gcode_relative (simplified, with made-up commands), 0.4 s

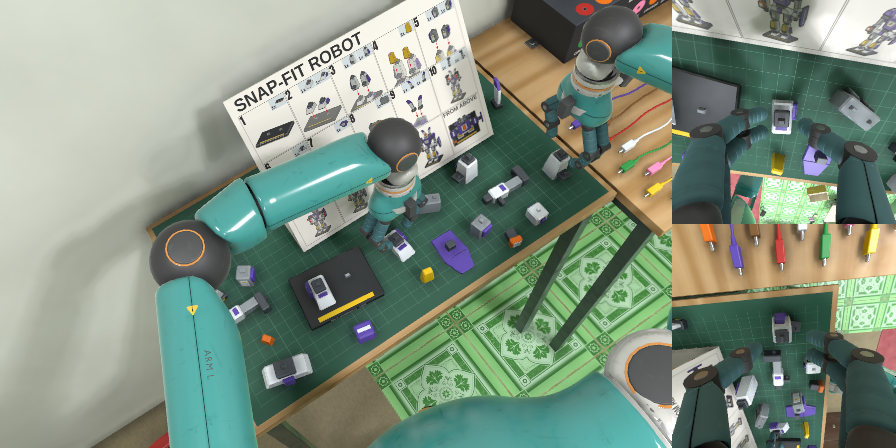R 493 -400 90, 0 2 -100, -99 -17 0, 49, tips 0 -33 145, 12 32 147, -12 33 146. L 480 -88 43, -2 3 -100, 31 -95 -3, 32, tips 0 24 144, 12 -25 146, -12 -25 146. Base. Camera 64 62 898, 48 -6 -88, -34 -93 -12

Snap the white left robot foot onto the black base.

T1 G91 G1 X0.0 Y0.0 Z0.0 A0.0 B0.0 C0.0 S49.6
T2 G91 G1 X0.1 Y-0.2 Z-19.7 A0.0 B0.0 C0.0 S41.7
T2 M100 (thumb) 0.0 9.3 2.3
T2 M100 (index) 0.0 -6.4 1.3
T2 M100 (middle) 0.0 -6.4 1.3
